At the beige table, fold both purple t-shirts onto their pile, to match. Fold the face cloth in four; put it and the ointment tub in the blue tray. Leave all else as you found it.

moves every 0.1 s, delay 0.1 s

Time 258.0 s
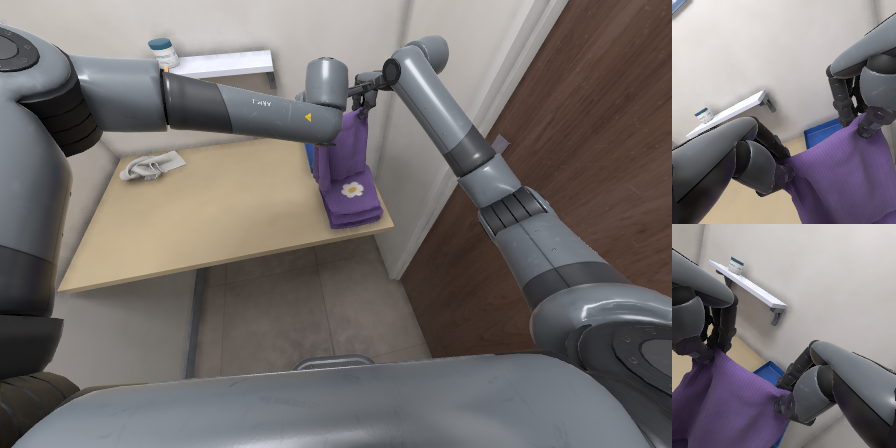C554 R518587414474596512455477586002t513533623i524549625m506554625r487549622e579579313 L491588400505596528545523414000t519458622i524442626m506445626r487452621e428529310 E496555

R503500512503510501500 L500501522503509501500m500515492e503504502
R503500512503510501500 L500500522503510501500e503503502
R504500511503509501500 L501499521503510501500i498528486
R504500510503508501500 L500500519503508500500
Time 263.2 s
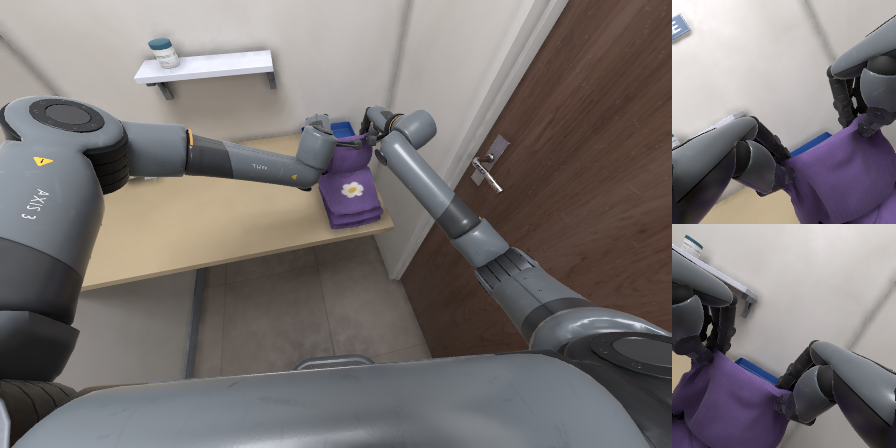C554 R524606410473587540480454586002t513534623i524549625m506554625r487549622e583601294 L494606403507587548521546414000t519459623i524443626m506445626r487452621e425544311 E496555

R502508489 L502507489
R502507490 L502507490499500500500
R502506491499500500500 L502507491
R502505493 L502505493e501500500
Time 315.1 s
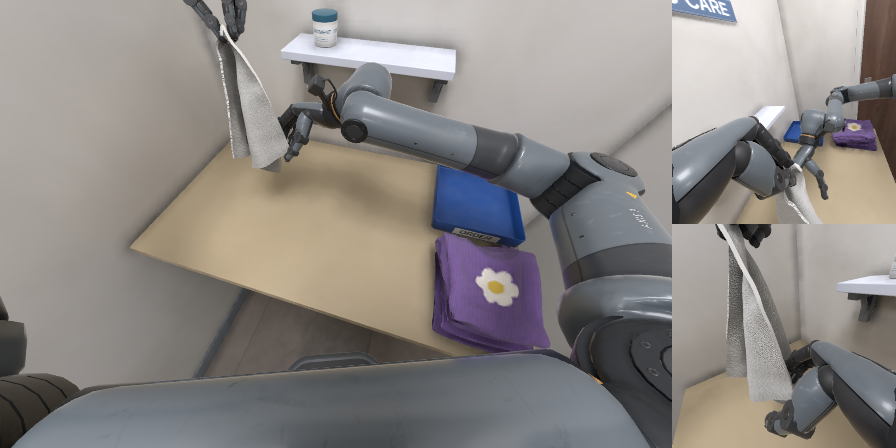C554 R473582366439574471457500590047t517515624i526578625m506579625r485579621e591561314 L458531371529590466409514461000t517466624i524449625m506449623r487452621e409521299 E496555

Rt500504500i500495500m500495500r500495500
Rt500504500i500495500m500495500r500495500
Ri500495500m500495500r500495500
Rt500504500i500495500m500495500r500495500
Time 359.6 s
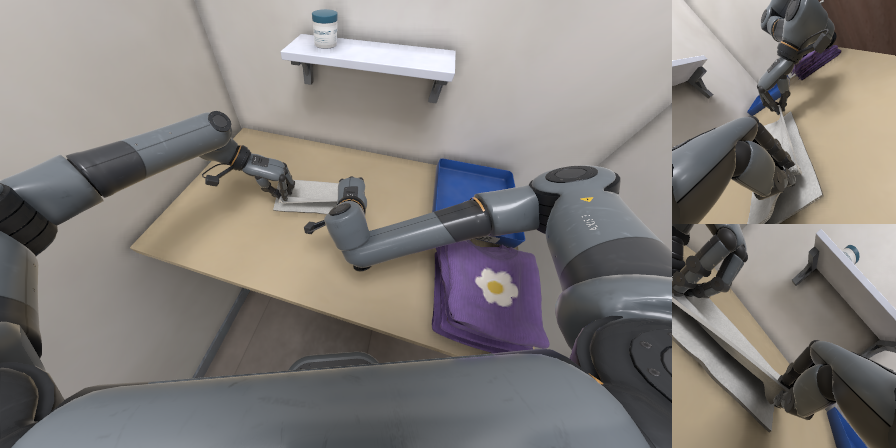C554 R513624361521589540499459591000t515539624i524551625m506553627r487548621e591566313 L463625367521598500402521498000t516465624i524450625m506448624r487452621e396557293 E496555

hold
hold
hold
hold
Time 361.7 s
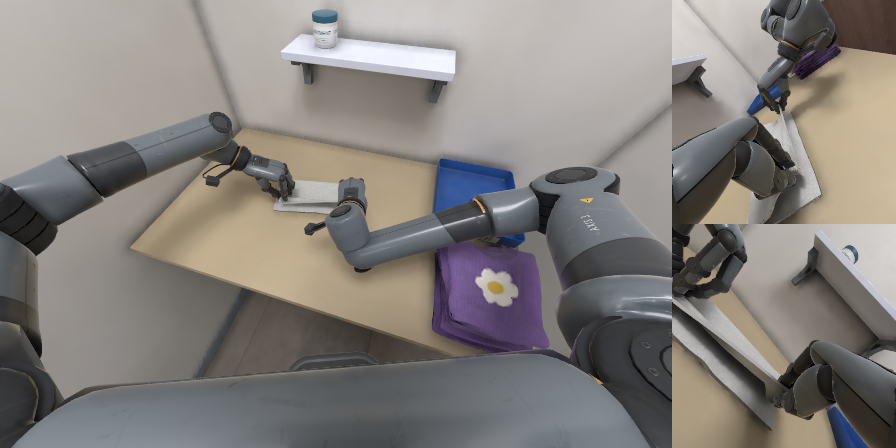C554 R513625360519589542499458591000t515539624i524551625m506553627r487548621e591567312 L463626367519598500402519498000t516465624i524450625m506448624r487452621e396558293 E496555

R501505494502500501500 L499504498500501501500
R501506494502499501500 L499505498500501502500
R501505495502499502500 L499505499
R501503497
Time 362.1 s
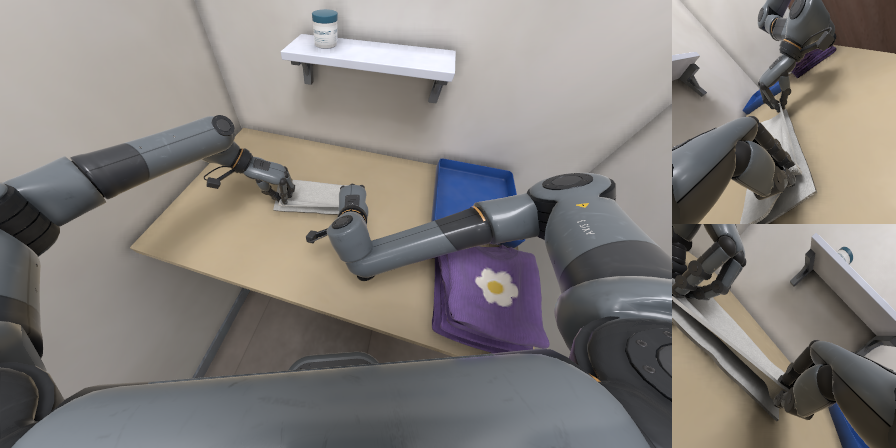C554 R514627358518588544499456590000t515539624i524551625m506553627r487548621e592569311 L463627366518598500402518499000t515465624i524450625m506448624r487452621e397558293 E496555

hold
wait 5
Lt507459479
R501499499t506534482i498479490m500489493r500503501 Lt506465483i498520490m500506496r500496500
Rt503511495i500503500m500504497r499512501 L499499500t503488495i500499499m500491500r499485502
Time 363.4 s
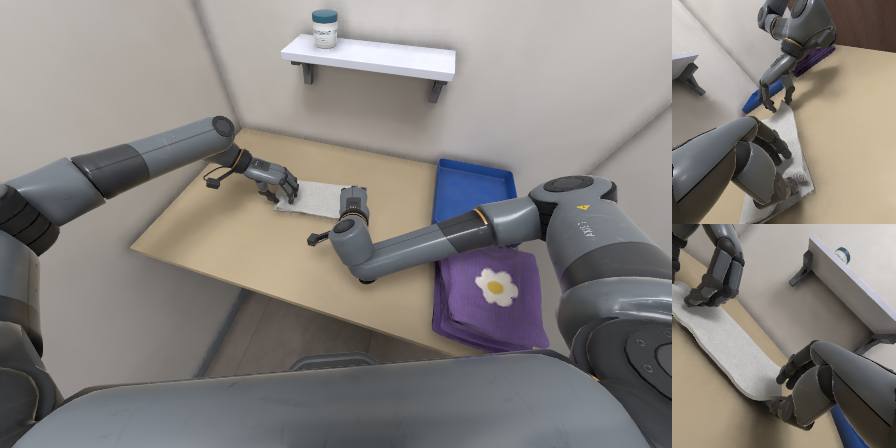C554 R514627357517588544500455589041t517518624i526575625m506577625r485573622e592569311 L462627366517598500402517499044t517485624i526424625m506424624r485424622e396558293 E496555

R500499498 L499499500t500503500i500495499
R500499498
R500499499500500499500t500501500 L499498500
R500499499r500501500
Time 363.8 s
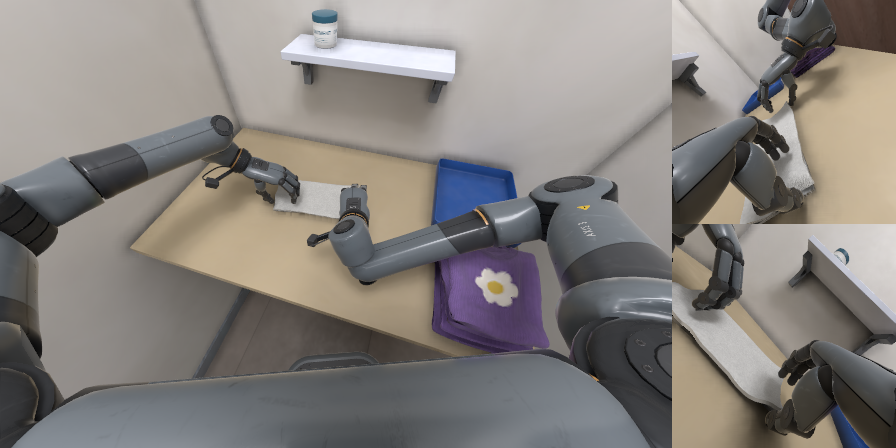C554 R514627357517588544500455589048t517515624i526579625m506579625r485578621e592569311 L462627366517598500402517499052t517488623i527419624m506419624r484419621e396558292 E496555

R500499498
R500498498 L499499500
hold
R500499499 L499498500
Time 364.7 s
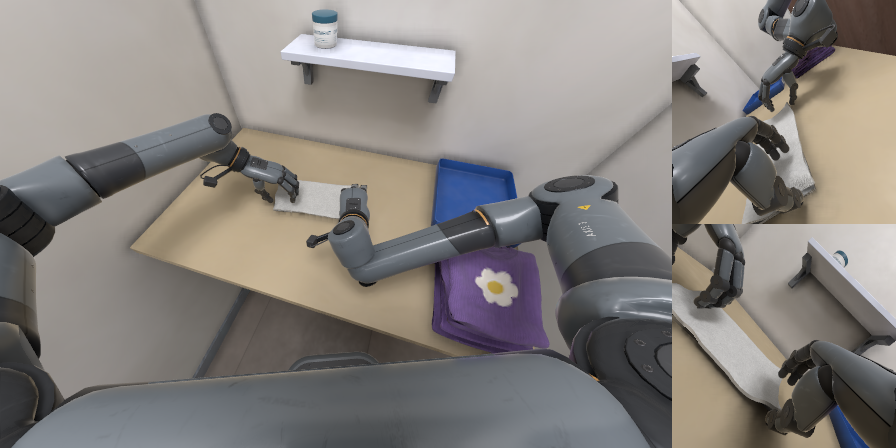C554 R514626356517588545499455589047t517515624i526579625m506579625r485579621e593569311 L461626366517598500402517499052t517488624i527419624m506419624r484419621e396557292 E496555

R501491499497499504500 L499490500
R502486498494498505500m500502500r500502500e511486497 L498485500502500501500
R502483498492497507500 L497482499502500501500
R502480499491496509500 L496479500503500502500
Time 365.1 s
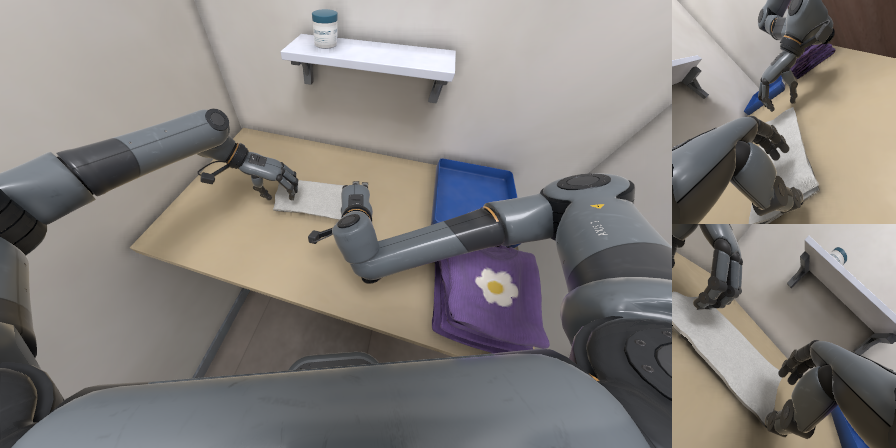C554 R514622355511591539500461592051t517513624i527580625m506581625r484581621e598564309 L460621366516599502401516500052t517488624i527419624m506419624r484419621e394554291 E496555

R501481500489495510500 L496478501504500502500
R500484503488494508500 L495480502504499502500
R498486506488493506500 L494483503505499501500e495488495
R494487510487492506500 L493485505505500501500
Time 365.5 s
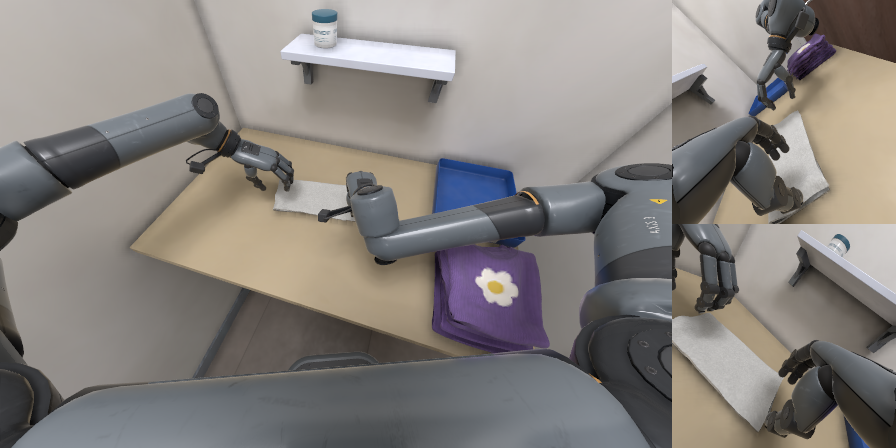C554 R514614355497597524497476597052t517512624i527581625m506581625r484581621e605556305 L458612367513599508401513500052t517488624i527419624m506419624r484419621e391549288 E496555

R492488513487491506500e503480499 L492487505505500501500
R491489514488491506500 L493488505505500501500
R491491515488492506500 L492488505505500501500
R490494513488491505500 L493488505505500501500
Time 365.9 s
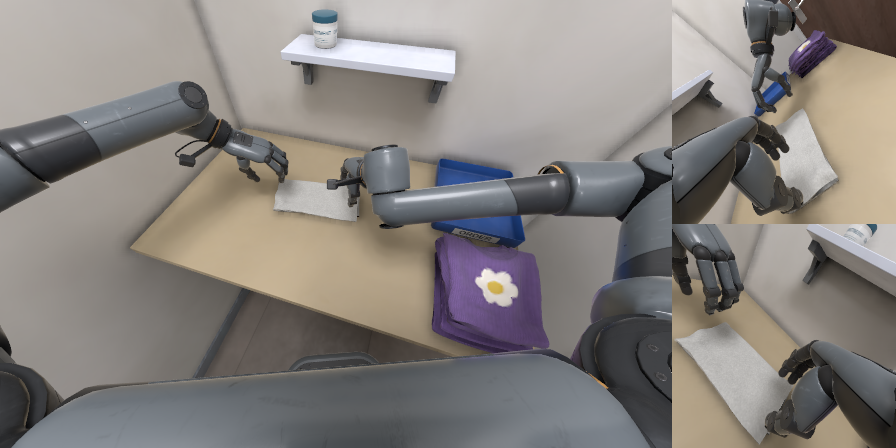C554 R510610360486599504485494599052t517512624i527581625m506581625r484581621e606550305 L455607369511598516401511501052t517488624i527419624m506419624r484419621e390546286 E496555

R490496511490490504500 L494489505505500501500
R490499509495488502500 L494489504505500501500
R490500507499486500500 L495489503505500501500
R490501506501484498500 L495489503505500501500
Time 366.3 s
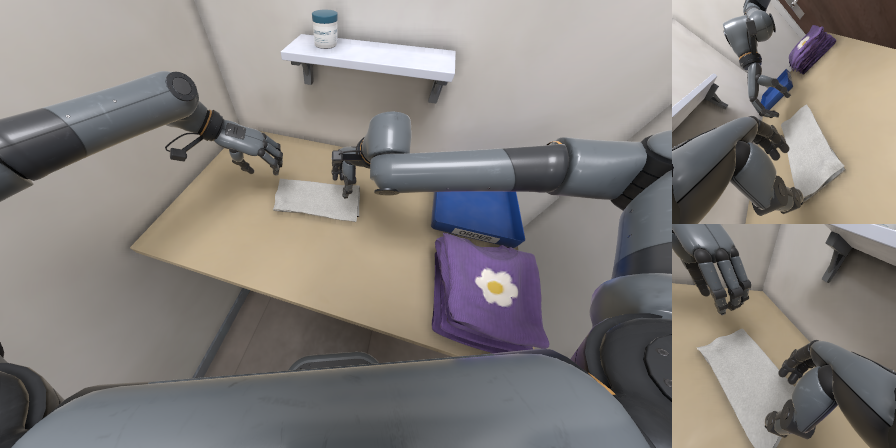C555 R505609364483598490469505595052t517512624i527581625m506581625r484581621e603548307 L452602372510597523400510501052t517488624i527419624m506419624r484419621e388544284 E496555

R490501505501484498500 L495489503505500501500
R490502505501484498500 L495490503504500501500
R490503505501484498500 L496490503504500501500
R491502505501484498500e489494508 L495490503505500501500e498498498
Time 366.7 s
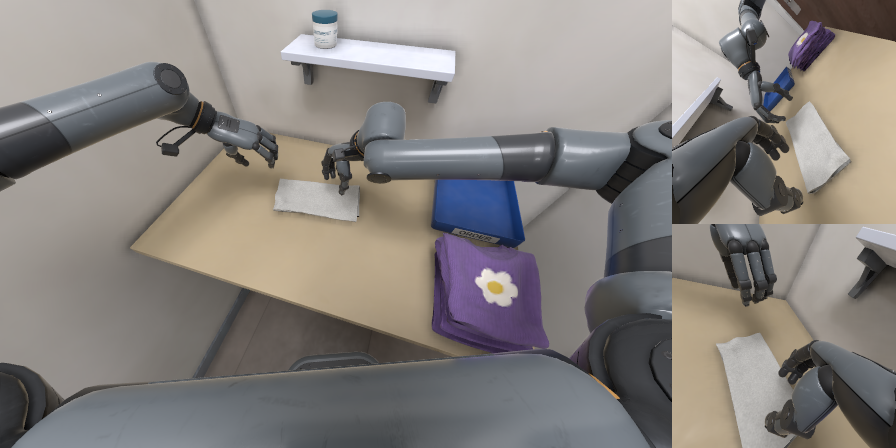C554 R502610366488598487450505586052t517512624i527581625m506581625r484581621e600547310 L450598373509595529400508502052t517488624i527419624m506419624r484419621e387543283 E496555

R491502505501484498500 L495490503505500501500e497495494
R491502505501484497500 L496491502505500500500
R491504504501484498500 L497491502504501500500
R492504504502485499500 L497492503504501501500
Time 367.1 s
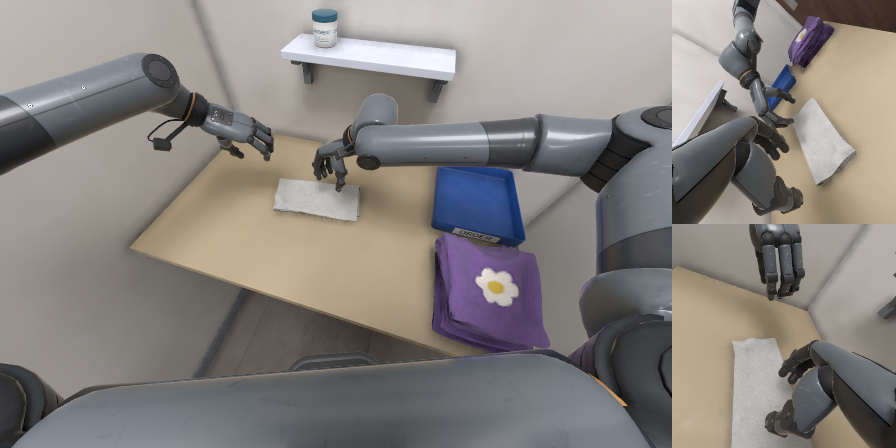C554 R497610368496599487428506570052t517512624i527581625m506581625r484581621e594545314 L448593375508593536400507503052t517488624i527419624m506419624r484419621e386541280 E496555

R492504504503485500500 L497491503505500501500
R492504504504484500500 L497491503505500501500
R493505503504484500500 L497492502504500501500
R493506503504484501500 L497492502504500500500
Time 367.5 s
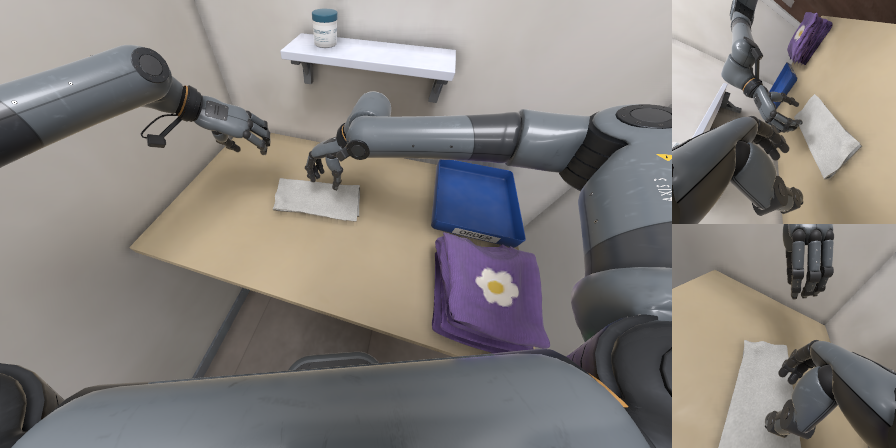C554 R494613370499600491414504551052t517512624i527581625m506581625r484581621e589547316 L447589376506590543400505504052t517488624i527419624m506419624r484419621e385540279 E496555

R493507504504484501500 L498492502505500500500
R493507503504484500500e491505504 L498493503505500501500
R494507503504485500500e489505505 L498493502504500501500
R494507503503486500500 L498493502504501501500
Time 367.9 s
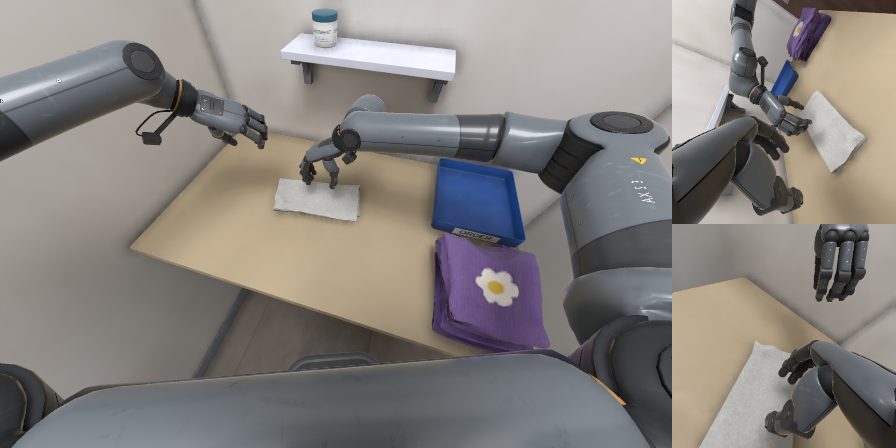C554 R491615372500600496404501529052t517512624i527581625m506581625r484581621e585549318 L445586377505587548400504504052t517488624i527419624m506419624r484419621e384539277 E496555

R495506502503488500500 L499494502504501500500
R497505501502491500500 L499497501503500500500
R498503501501494500500
R499501501501497500500 L500498500
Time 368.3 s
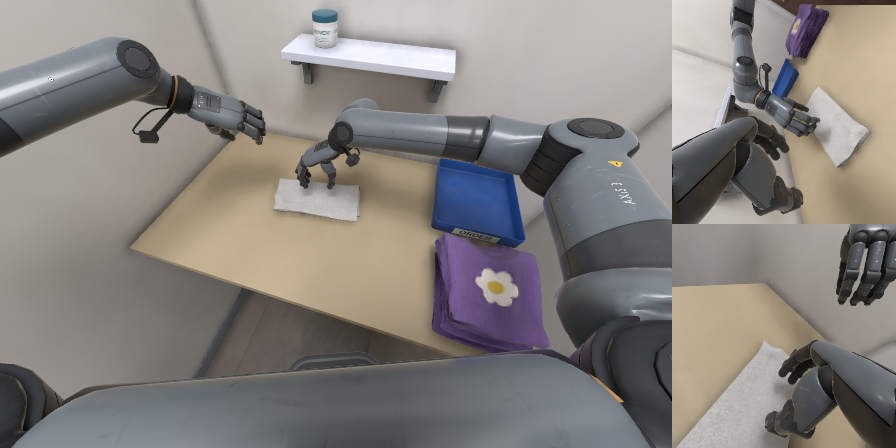C555 R489618373500600499401500515052t517512624i527581625m506581625r484581621e583552319 L445584378505585552400503505052t517488624i527419624m506419624r484419621e384539276 E496555

hold
R500500500
hold
hold
R500502499
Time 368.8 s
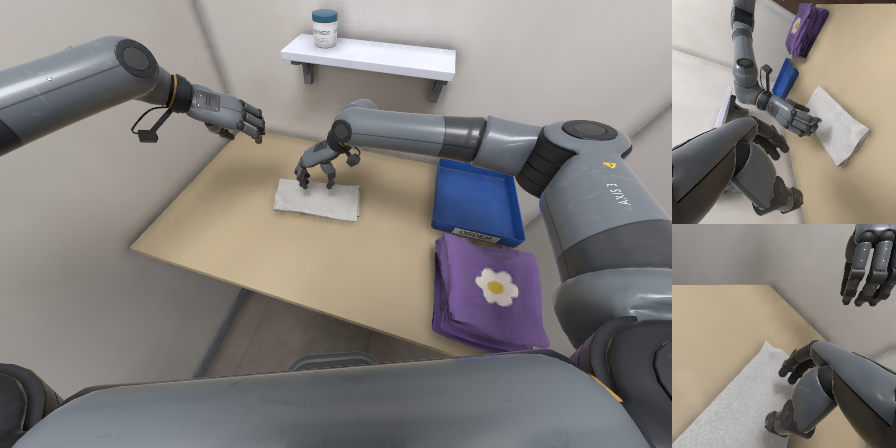C554 R489618373500600500401500512052t517512624i527581625m506581625r484581621e582553319 L445584378505585553400503505052t517488624i527419624m506419624r484419621e384538276 E496555

R500504499500499500500
R499507499500498500500
R498509499
R498512498500498500500
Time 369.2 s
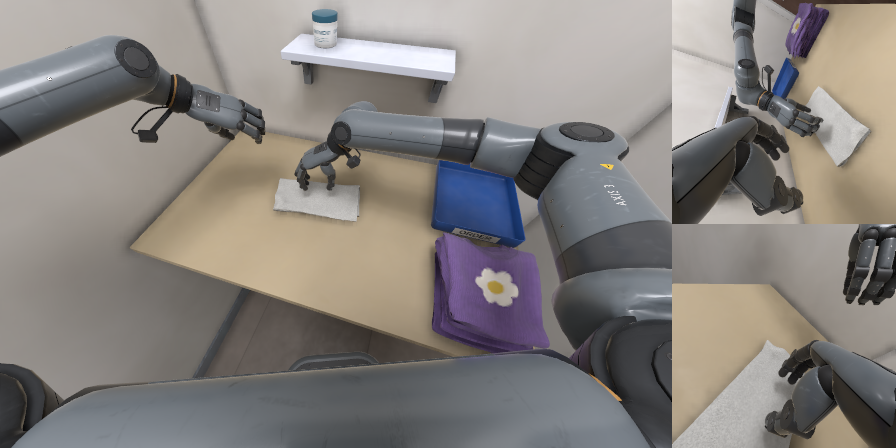C554 R489620373500600500401500511052t517512624i527581625m506581625r484581621e582554319 L445584378505585553400503505052t517488624i527419624m506419624r484419621e384538276 E496555

R498513498500498500500
R498512499500498500500
R498511499500498500500
R499508499
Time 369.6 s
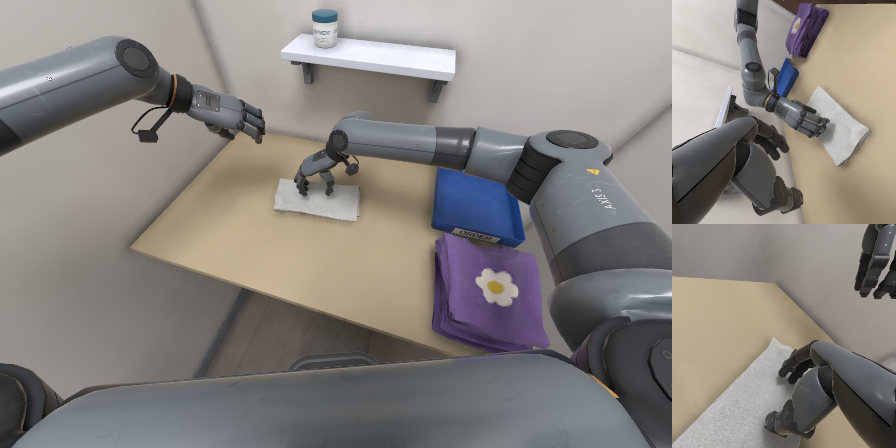C554 R488626372500600500400500508052t517512624i527581625m506581625r484581621e580558319 L445584378505585553400503505052t517488624i527419624m506419624r484419621e384538276 E496555

R499505499500499500500
hold
R500501499
hold
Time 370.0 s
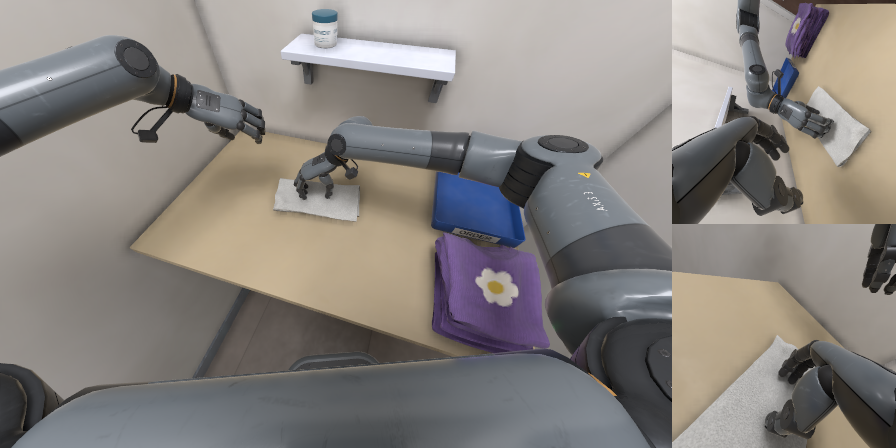C554 R487628372500600500400500506052t517512624i527581625m506581625r484581621e579559319 L445584378505585553400503505052t517488624i527419624m506419624r484419621e384538276 E496555

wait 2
R500501500
R500502500
R500503500
R500503500
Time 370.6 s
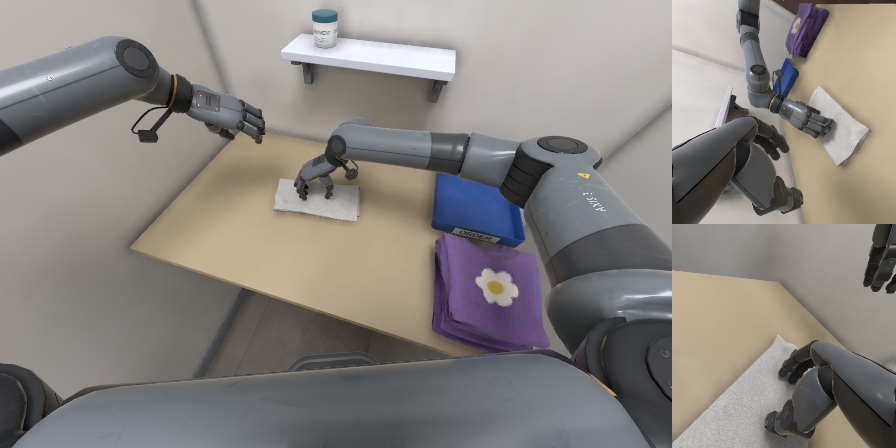C554 R487629372500600500400500506052t517512624i527581625m506581625r484581621e579559319 L445584378505585553400503505052t517488624i527419624m506419624r484419621e384538276 E496555

R500503500
R500504500
R500504500
R500504500
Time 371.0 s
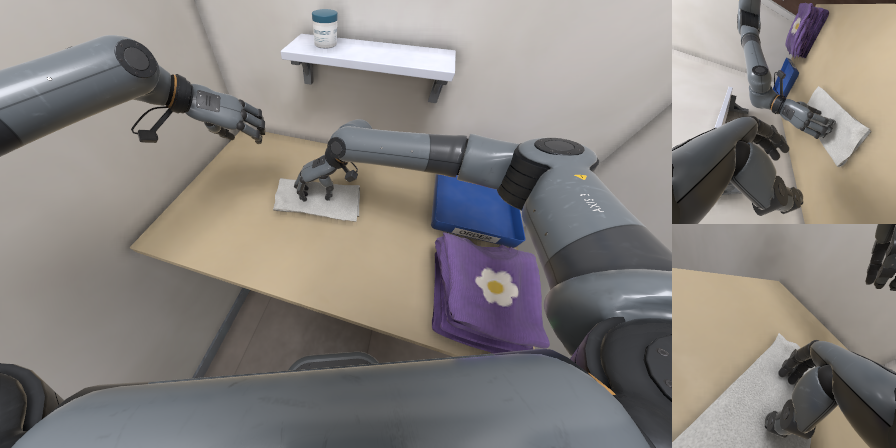C554 R487630372500600500400500506052t517512624i527580625m506581625r484581621e579560319 L445584378505585553400503505052t517488624i527419624m506419624r484419621e384539276 E496555

hold
Rm500501500
hold
R501504500i500501500
Rt500501500
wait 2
Rt500505500i500495500m500495500r500495500
hold
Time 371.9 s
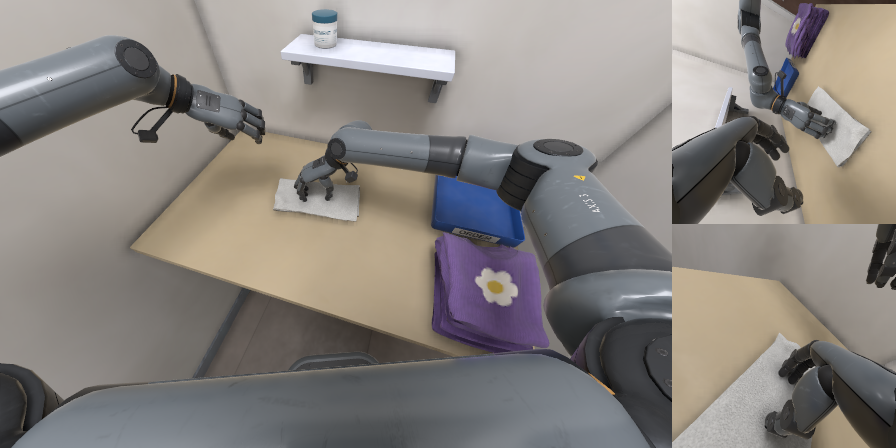C554 R487630372499600500400499506052t517512624i527580624m506581624r484581621e579560320 L445584378505585553400503505052t517488624i527419624m506419624r484419621e384539276 E496555

Rt500505500r500495500
Rt500505500i500495500m500495500r500495500
R501503500r500495500
Rt500504500i500496500m500496500r500495500
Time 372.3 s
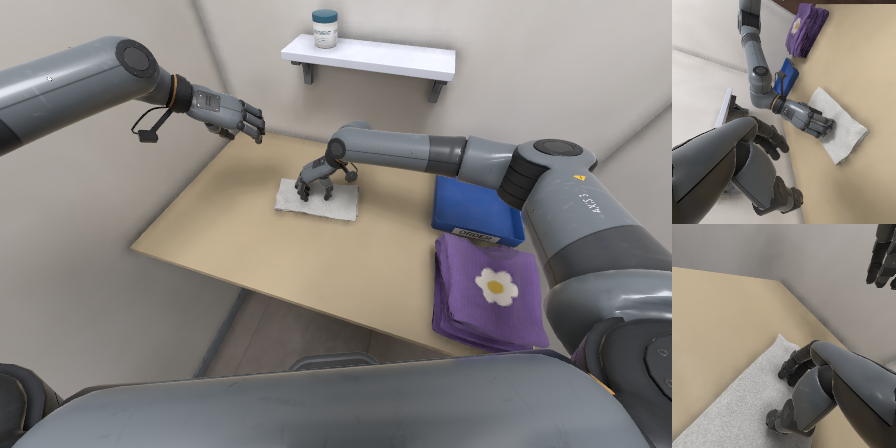C554 R487630372499600500400499506042t517516624i526575624m506575624r485574621e579560320 L445584378505585553400503505052t517488624i527419624m506419624r484419621e384539276 E496555

Rt500505500i500496500m500496500r500494500
Rt500505500i500496500m500496500r500494500
Rt500505500i500496500m500496500r501494500
R500504500t500505500i500496500m500496500r501494500
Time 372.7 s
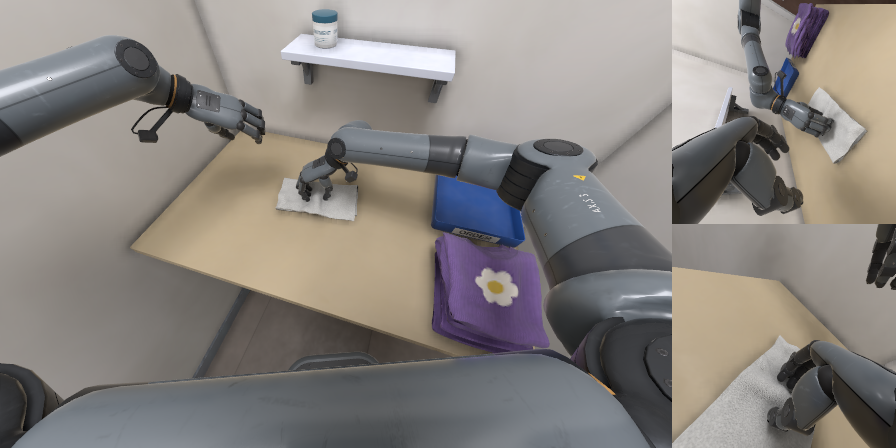C554 R487630372500600500400500506035t516519624i526571625m506571624r486568621e579560320 L445584378505585553400503505052t517488624i527419624m506419624r484419621e384539276 E496555

Rt500506499i500496500m500496500r501494500
Rt500506500i500496500m500496501r501494500
Rt501506500i500495500m500496501r501494500
Rt501505500i500495500m500496500r501494499
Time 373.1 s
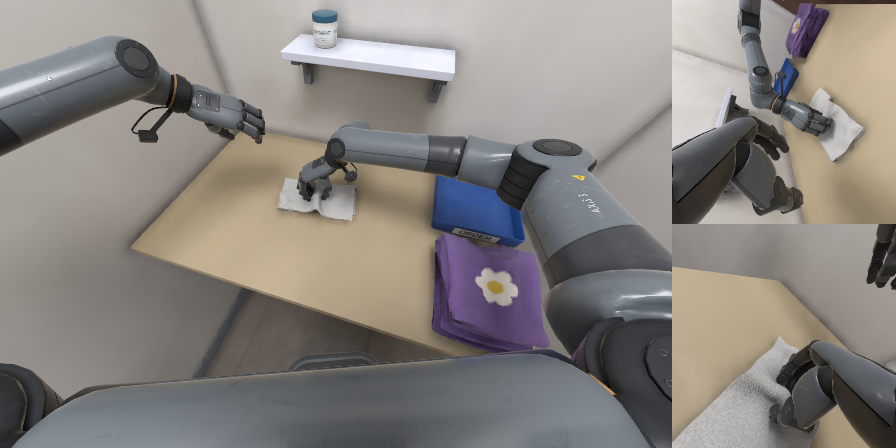C554 R487630372500600500400500506025t516525624i525566625m506565625r486560622e579560320 L445584378505585553400503505052t517488624i527419624m506419624r484419621e384539276 E496555

Rt500506500i500495500m500495500r501494499
Rt500506500i500495500m500495500r501494500
R501503500t500506500i499495500m500495500
Rt500508500i499494500m500495500r500495500
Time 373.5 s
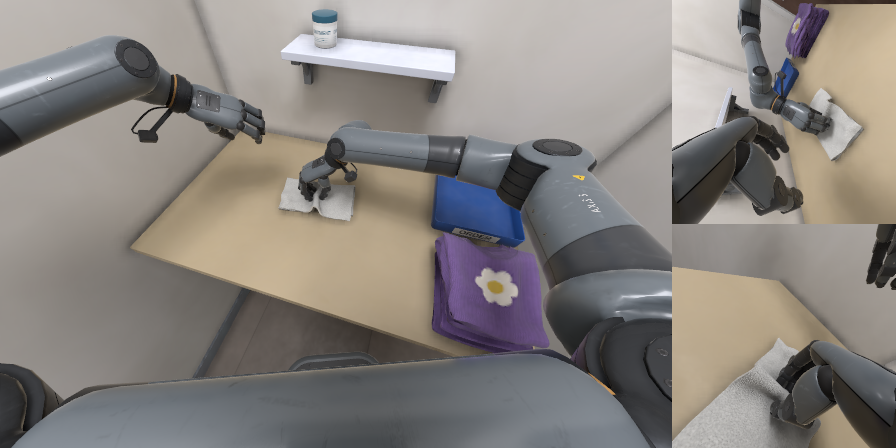C554 R487630372500600500400499506017t516528624i525562625m506561625r487554621e578560320 L445583378505585553400503505052t517488624i527419624m506419624r484419621e384539276 E496555

Rt501503499i499494499m500494499r500495499
Ri499492499m500493499
Ri499492499m500498499
Ri499493499
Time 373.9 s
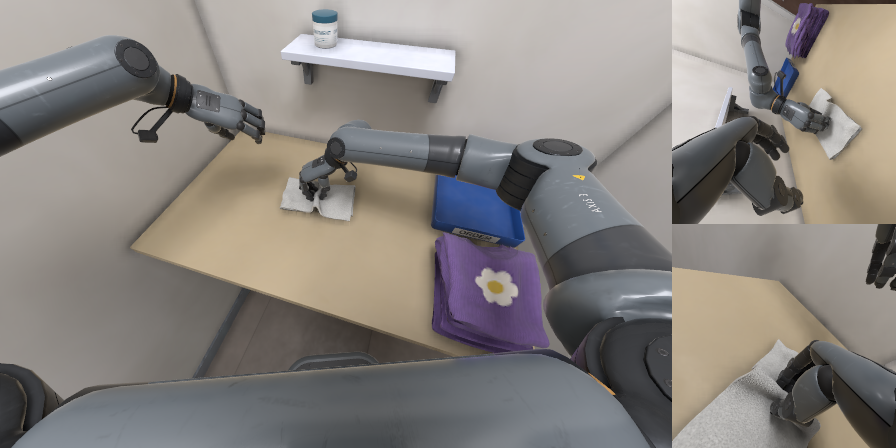C554 R487630372499600500400499506012t517528624i524556625m506557626r487549621e578560320 L445584378505585553400503505052t517488624i527419624m506419624r484419621e384538276 E496555

R502504499t500505499i500496499m500498499
Rt501520495i499490496m500493498
Rt504534487i499482491m500489495
Rt506542479i498476487m500486493
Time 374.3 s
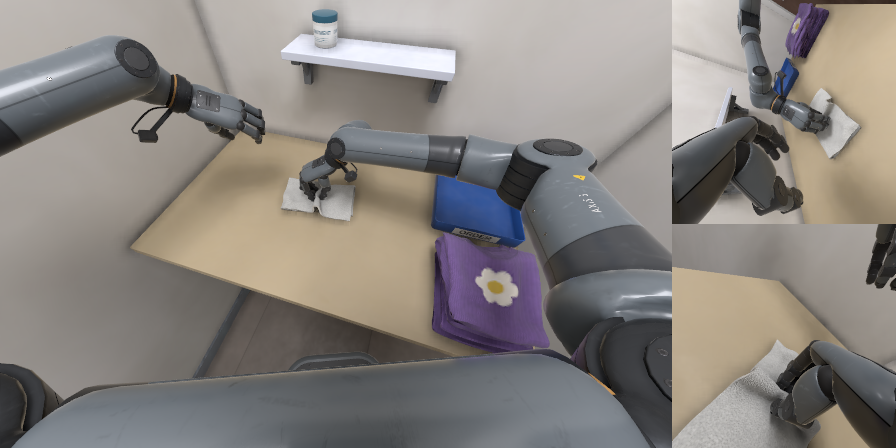C554 R487630372499600500400499506007t517531624i524554625m506556625r487548621e579560320 L445584378505585553400503505052t517488624i527419624m506419624r484419621e384539276 E496555

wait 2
R501504500t505539480i498475488
Rm500486493
Rt506540480i498474487m500485493
Ri498474487
hold
Ri498473487m500485493
Rt506541479
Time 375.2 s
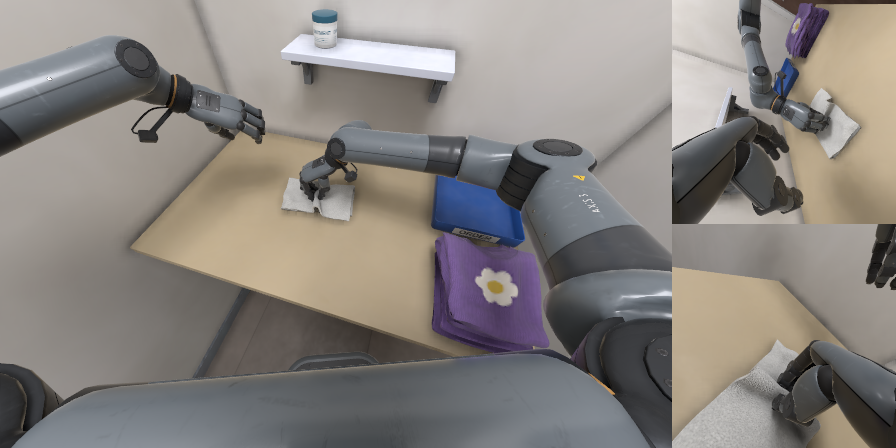C554 R487630372499600500400499506005t517533623i524554625m506555625r487548621e579560320 L445583378505585553400503505052t517488624i527419624m506419624r484419621e384539276 E496555

Rm500484493
hold
R502503500
Ri498473487
R501504500t506542479m500484492
Rt506543478i498473486
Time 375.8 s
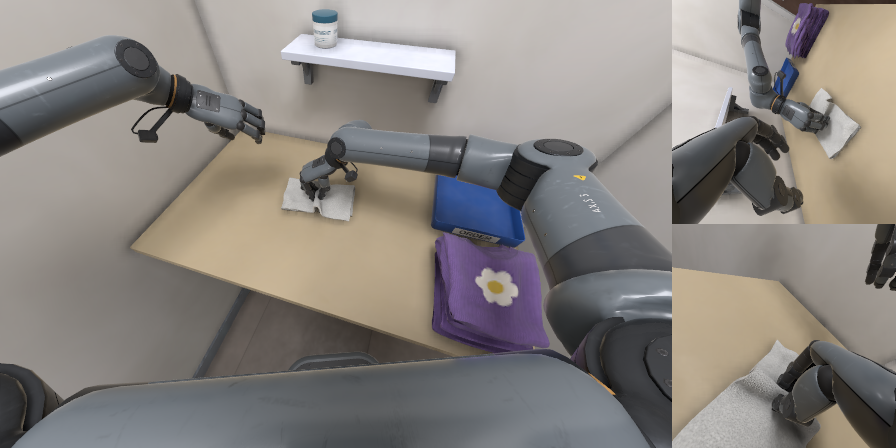C554 R487630372499600500400499506004t516533624i524552625m506554626r487548621e579560320 L445584378505585553400503505052t517488624i527419624m506419624r484419621e384538276 E496555

hold
hold
Ri498473486
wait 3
R501499500
R501496500
R501491500
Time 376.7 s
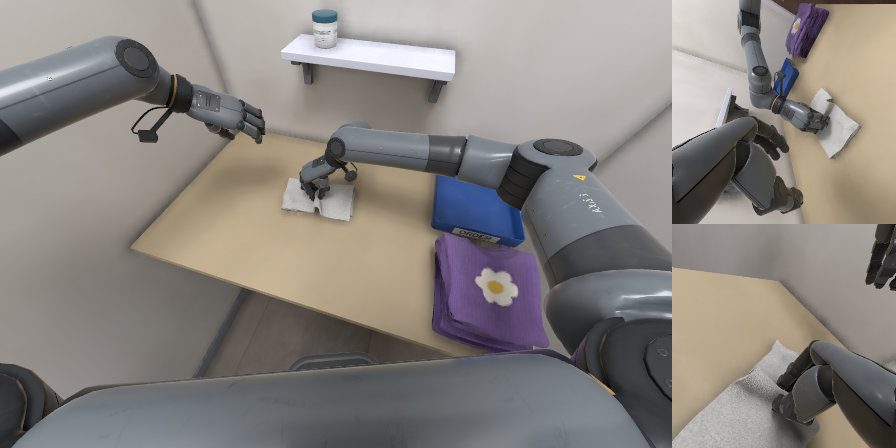C554 R487629372500600500400500506004t516533624i524552625m506554626r487548621e579560319 L445584378505585553400503505052t517488624i527419624m506419624r484419621e384538276 E496555

R501485499
R501480499
R501477499499500499500
R501477500
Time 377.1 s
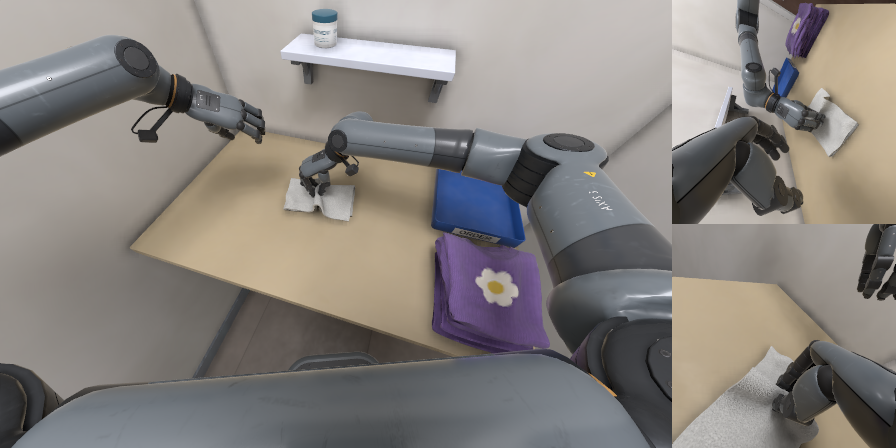C554 R487623372500600500400500506004t516533624i524552625m506554626r487548621e580556319 L445584378505585553400503505052t517488624i527419624m506419624r484419621e384538276 E496555

R500477500
R501477499500501500500
R502476498e504485500
R503477498500501500500
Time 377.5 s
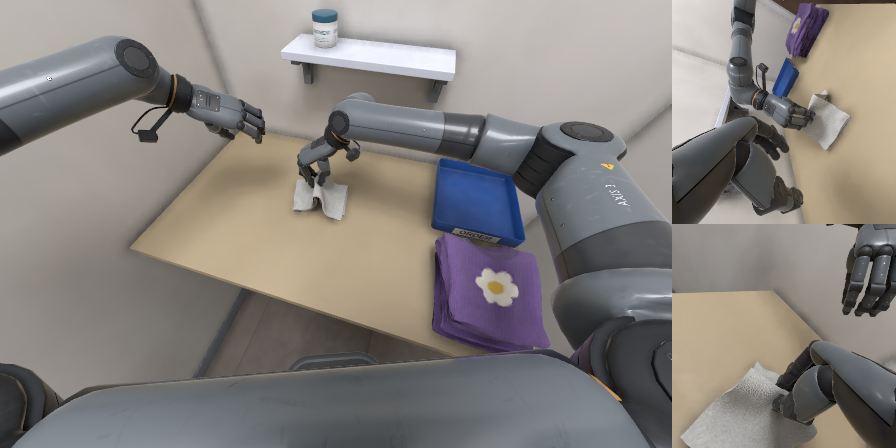C555 R488614372500600499400500507004t516533624i524552625m506554626r487548621e582553319 L445584378505585553400503505052t517488624i527419624m506419624r484419621e384538276 E496555

R504477498500502500500
R505478497499503499500
R506479497499503499500
R508481497500504500500
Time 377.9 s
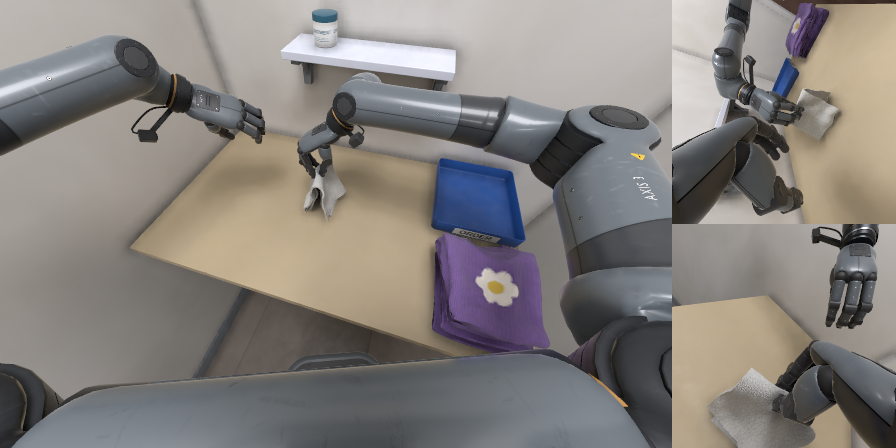C554 R489604371501600499401501510004t516533624i524552625m506554626r487548621e585547318 L445583378505585553400503505052t517488624i527419624m506419624r484419621e384538276 E496555

R511482496500505500500
R513483496500506500500
R513486496500505500500
R510490497500503500500
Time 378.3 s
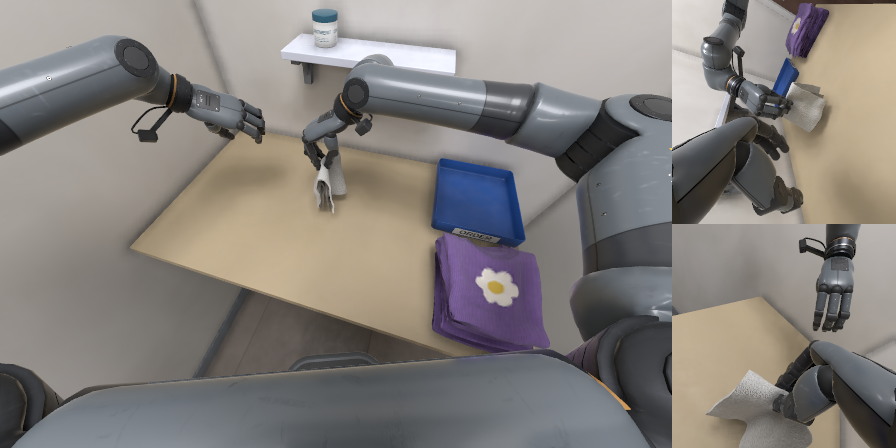C554 R494596369500600499402500519004t515533624i524552625m506554626r487548621e591542315 L445583378505585553400503505052t517488624i527419624m506419624r484419621e384538276 E496555

R507494498500502500500
R504497499
hold
hold
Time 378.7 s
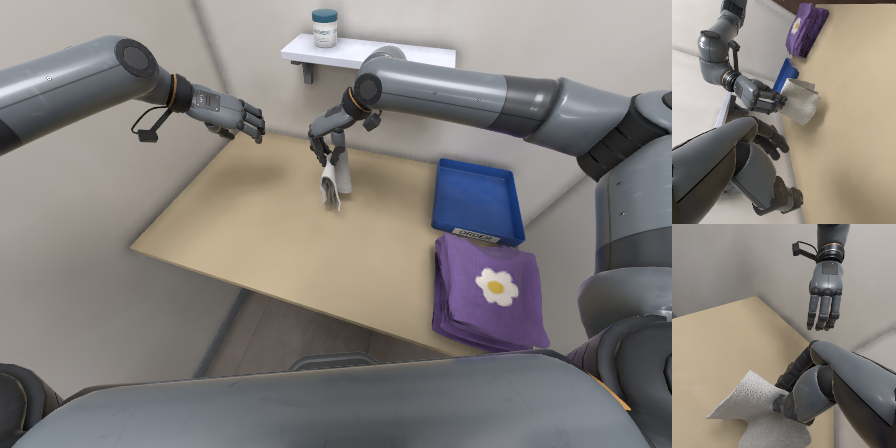C554 R497593368500600500402500522004t515533624i524552625m506554626r487548621e593542314 L445583378505585553400503505052t517488624i527419624m506419624r484419621e384538276 E496555

hold
hold
hold
hold
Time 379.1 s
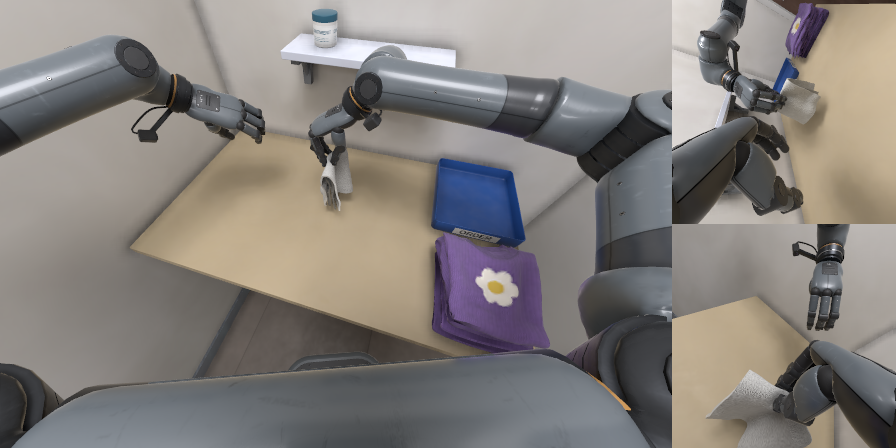C554 R497593368500600499402500521004t515533624i524552625m506554626r487548621e593542314 L445584378505585553400503505052t517488624i527419624m506419624r484419621e384538276 E496555

hold
hold
hold
hold
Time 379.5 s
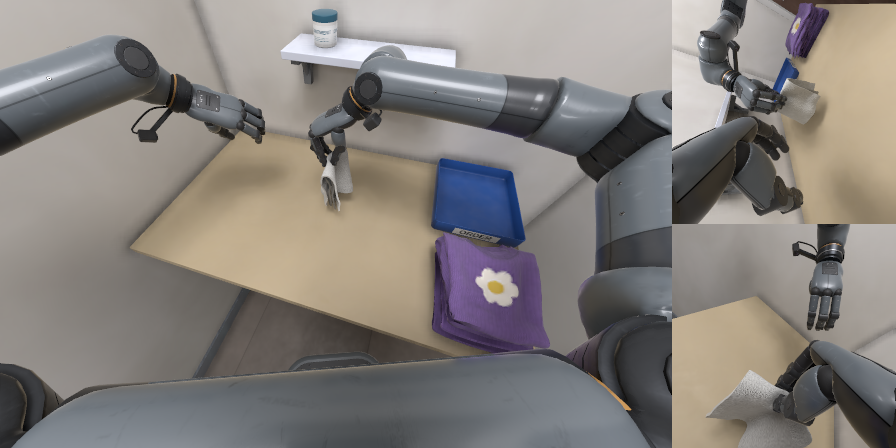C554 R497593368500600499402500521004t515533624i524552625m506554626r487548621e593542314 L445583378505585553400503505052t517488624i527419624m506419624r484419621e384538276 E496555

hold
hold
hold
hold
